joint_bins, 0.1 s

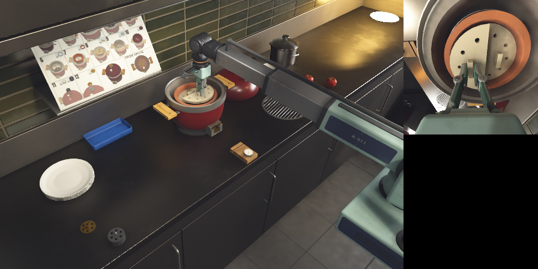R joints -8 97 204 204 0 -97 -82, 902 115 186, 0 0 -100, 100 0 0, 11. Torso joints 715. Base. Camera -44 955 1028, 56 -50 -65, -67 -75 0

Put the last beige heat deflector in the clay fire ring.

128 128 128 128 128 128 128 1 128 128 128 128
